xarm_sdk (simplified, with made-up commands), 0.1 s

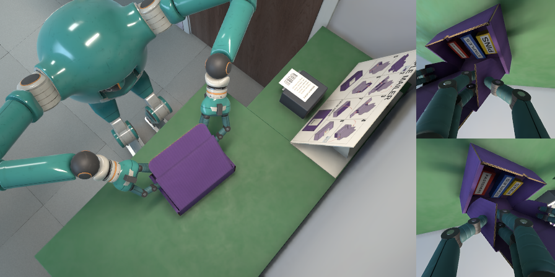R 564 -109 143, 48 50 -72, -45 85 28, 0, tips 0 -5 144, 12 15 149, -12 7 146. L 562 107 145, 49 -49 -72, 46 85 -27, 0, tips 0 6 144, 12 -14 148, -12 -6 146. Base. Camera 844 -90 1159, -28 17 -95, 62 78 -4
right.set_servo_cartesian([563.6, -108.6, 143.0, 158.8, 39.4, -165.7])
right.set_gripper_position(0)
right.move_thumb(0.0, -5.3, 143.9)
right.move_index(11.5, 14.8, 148.7)
right.move_middle(-11.5, 7.1, 146.2)
left.set_servo_cartesian([562.1, 106.7, 145.4, -159.7, 39.8, 165.1])
left.set_gripper_position(0)
left.move_thumb(0.0, 5.9, 143.7)
left.move_index(11.5, -14.4, 148.5)
left.move_middle(-11.5, -6.5, 146.3)
base.move(0.0, 0.0, 0.0)

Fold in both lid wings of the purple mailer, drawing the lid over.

right.set_servo_cartesian([552.4, -105.6, 116.2, 162.4, 47.4, -160.0])
right.set_gripper_position(2)
right.move_thumb(0.0, -0.5, 142.7)
right.move_index(11.5, 3.2, 143.3)
right.move_middle(-11.5, 0.3, 143.6)
left.set_servo_cartesian([551.8, 104.1, 118.8, -163.5, 48.3, 159.5])
left.move_thumb(0.0, 1.2, 142.8)
left.move_index(11.5, -2.7, 143.6)
left.move_middle(-11.5, -1.1, 144.2)
base.move(0.1, 0.0, 0.0)
